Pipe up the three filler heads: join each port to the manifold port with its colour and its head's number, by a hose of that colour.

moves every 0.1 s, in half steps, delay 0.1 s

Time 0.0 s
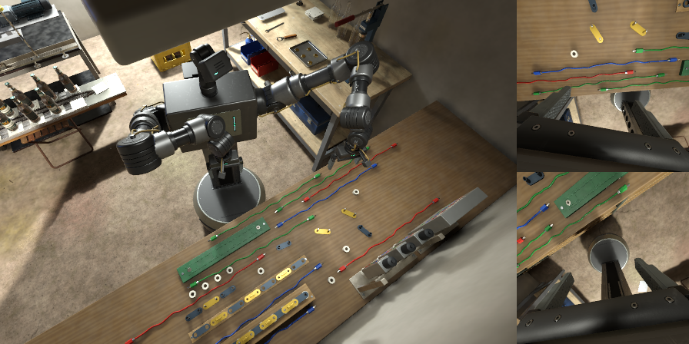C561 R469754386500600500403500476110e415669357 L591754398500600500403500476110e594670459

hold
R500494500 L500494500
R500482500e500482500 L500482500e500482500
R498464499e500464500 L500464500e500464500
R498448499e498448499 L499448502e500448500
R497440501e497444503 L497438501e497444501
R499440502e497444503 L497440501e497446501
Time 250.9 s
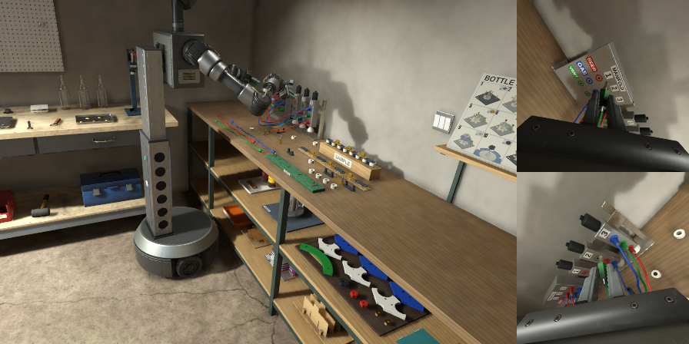C524 R560611782568548556517564425016e503602681 L508612879587538533550426455014e390598891

B514499457
B508499476
R491494504 L489496502
R494496509 L491500506
hold
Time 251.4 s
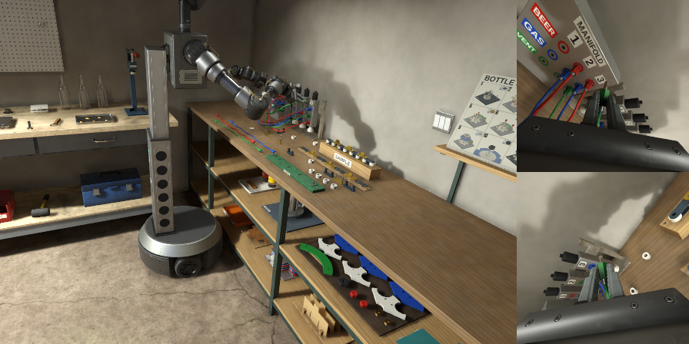C524 R569611760575548546507564424016e499602667 L531612863590538521544426449014e415599891

L500500502
R503502496
hold
hold
hold
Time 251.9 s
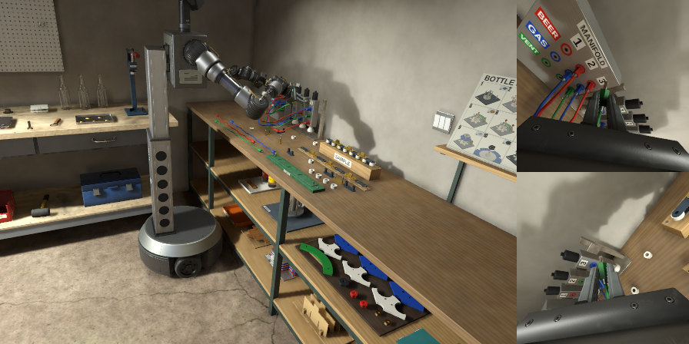C524 R569611761575548547507564424016e499602668 L530612864590538521544426449014e414599892

hold
hold
hold
R498500530498492502500 L492498517496510497500 B500500500
R495500566493486503500 L484498538491520492500
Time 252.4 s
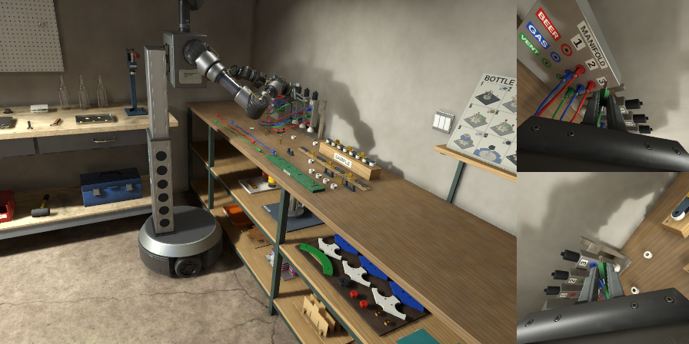C524 R569611761575548546507564423016e499602668 L530612865590538521544426449014e414599892

R489500602489478506500 L475498562486530489500
R488502620488474508500e535480597 L471500572482534488500
R489502626488470508500e536470603 L468498575482538488500
R490502620489472506500e531468600 L470498569482536488500
R491500594491478504500 L475496554486530489500
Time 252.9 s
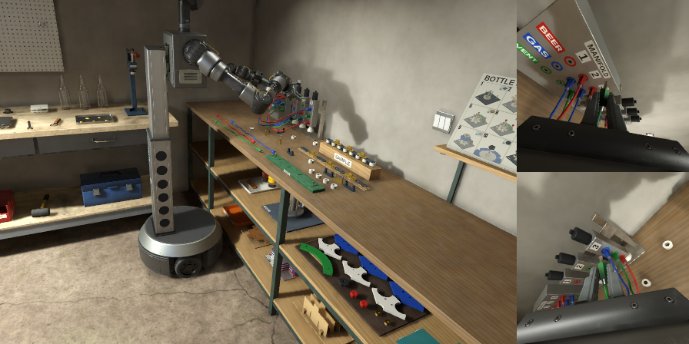C524 R567612783564554554517559421016e506599686 L525611877595532498527418450014e399592900

R492500568493484505500 L480494537489522492500
R495500536495490503500 L488496518
L494498507
L500498500500502500500
hold
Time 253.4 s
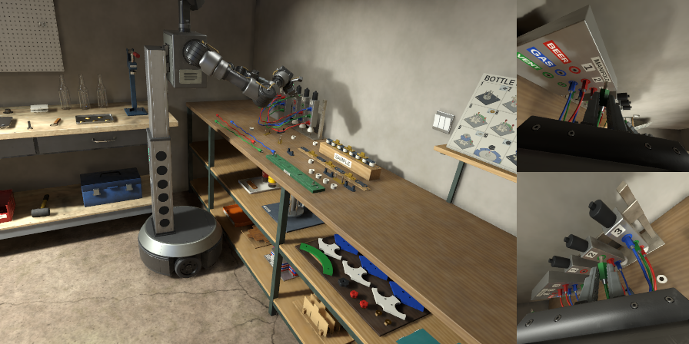C524 R566612798555559559525555420016e509594699 L521611886595526481514413453014e392589903

R500500498
hold
hold
L500500498
L501500496
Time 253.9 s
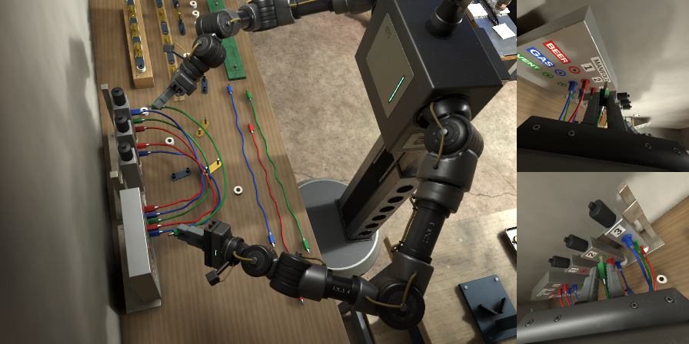C560 R452751444433559455492555583016e529733528 L476749348412526540496413550014e598727303

hold
hold
hold
hold
R500508500e500506502 L500508500e500504498
R500522500e500520502 L500522500e500518498
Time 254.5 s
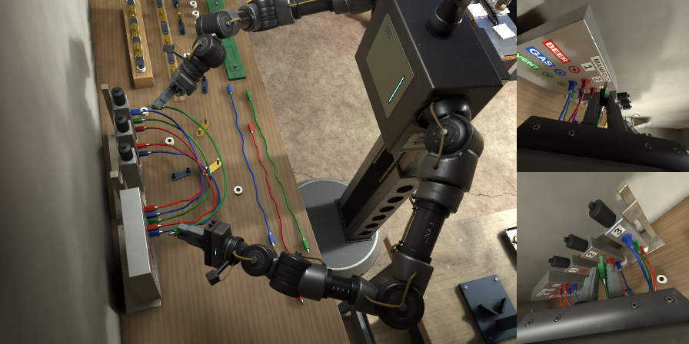C560 R452751444433559455492555583016e529733528 L476750349412526540496413550014e598727303

R500540500e500538502 L500538500e500536500
R500552500e502550502 L500552500e500550502
R500558500e504554502 L500558500e500554502
R500552500e502552502 L500554500e500552502
R500550502e502550500 L500548502e500548500
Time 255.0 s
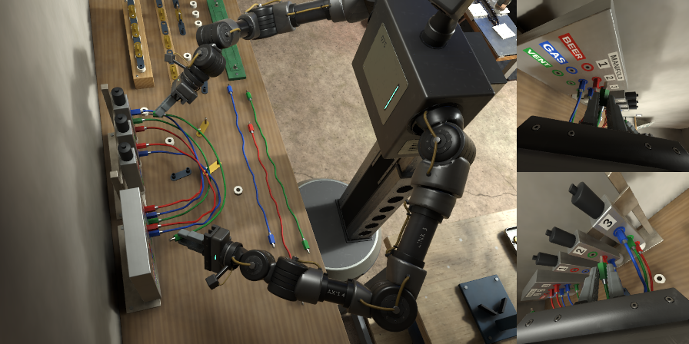C560 R452761444433559455492555583016e529741528 L476760349412526540496413550014e598735303

R500546502e500548500 L500544502e500546500
R500548500e500548500 L502546502e500548500
R500544500e498546500 L500546500e500548500
R502548500e500548500 L500548500e500548500
R502542500e500546500 L500544500e500544498
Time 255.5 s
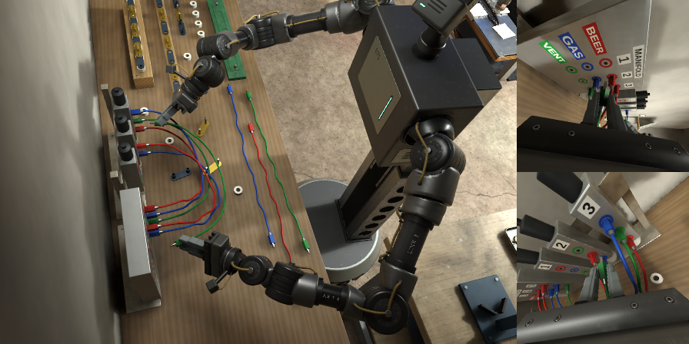C560 R452772444433559455492555583016e529752528 L476771349412526540496413550014e598747304

R500534500e496540498 L502532500e500540496
L502516500
hold
hold
hold
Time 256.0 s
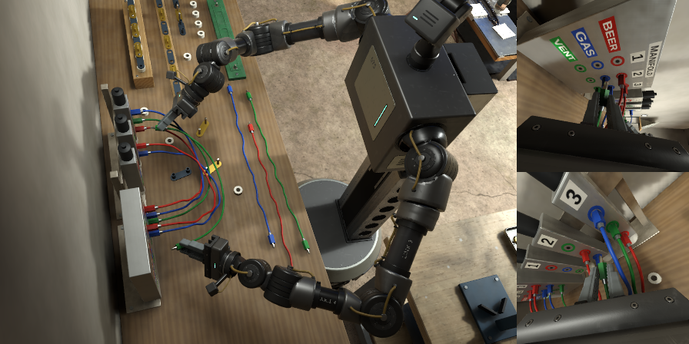C560 R452778444433559455492555583016e528760528 L476776349412526540496413549014e598754303

hold
hold
R496480492502494498500 L492516500508508494500
R494456482504486496500 L486530502514516490500
R490436474506480494500 L480542502520524484500
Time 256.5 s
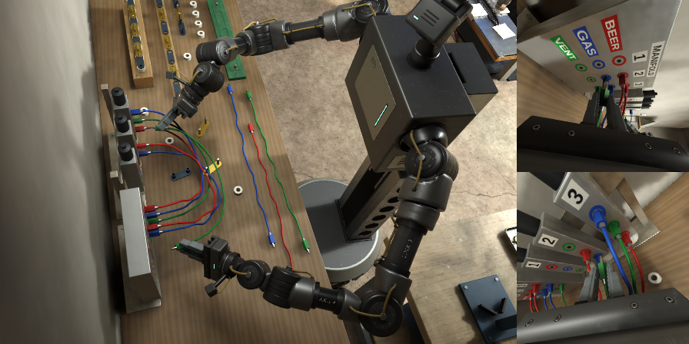C560 R451776443434559454491555583016e528759528 L476778349414527543496412547014e597754303

R489438470508480492500 L480546502520526484500
R487444468508480494500 L476546510520526482500
R489458466508482494500 L472544522518522484500
R489486466506486496500 L471536537512516488500
R491512468 L471530547506510494500
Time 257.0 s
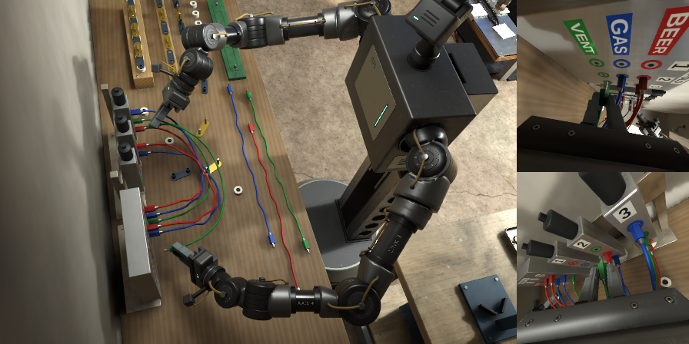C560 R449764436445566448480551584016e521745519 L470788351428529563492406534014e585755310

R493532472 L473522548502504498500
R496534476 L477516544
R496524486 L487508528
hold
hold
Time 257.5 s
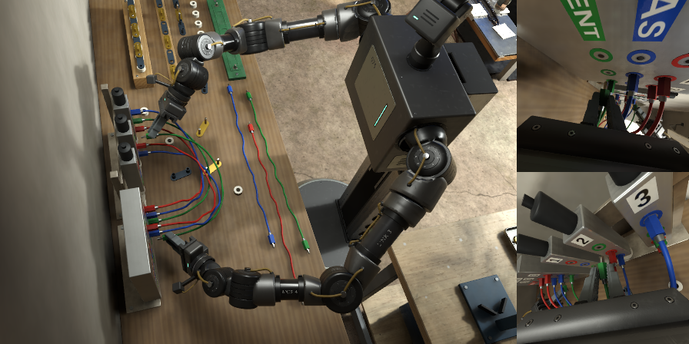C560 R447769431447566447479550584016e520745513 L465793361430529565492406533014e577757317

hold
hold
hold
hold
R502498502
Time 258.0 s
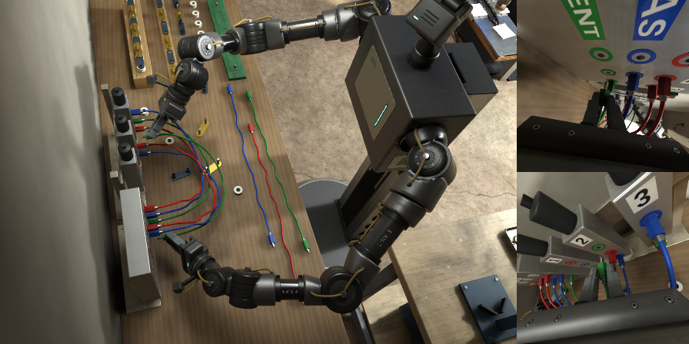C560 R447769431446566447479550584016e521745513 L465793361430529565492406533014e577757317

hold
hold
R500500500
hold
R498500498 L498500500
R490498496 L488500496
